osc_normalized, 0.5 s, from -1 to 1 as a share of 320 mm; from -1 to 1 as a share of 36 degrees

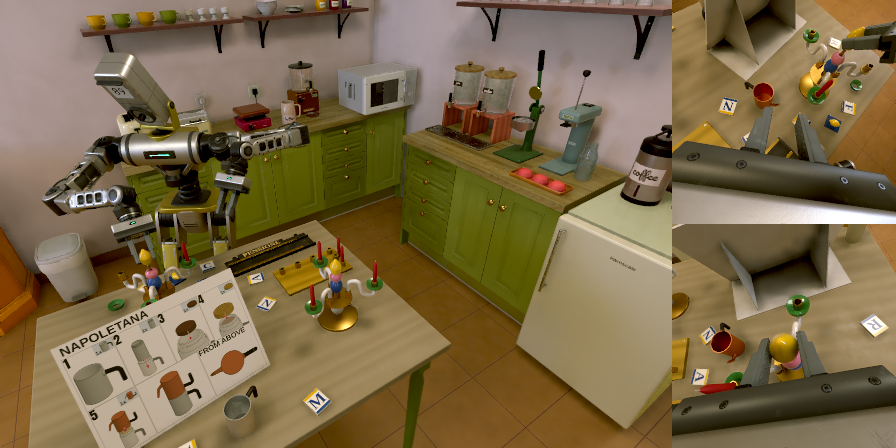R 558 93 231, 61 39 -69, 54 -84 0, 32. L 400 301 288, 62 -27 -74, -40 -92 -1, 30. Base. Camera 1444 684 914, -84 -2 -55, 0 100 -3

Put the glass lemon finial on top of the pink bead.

[0.000, 0.000, 0.000, 0.000, 0.000, 0.000, 0.59, -0.149, 0.323, -0.094, -0.003, -0.012, 0.555, 0.45, 0.000, 0.000, 0.000]
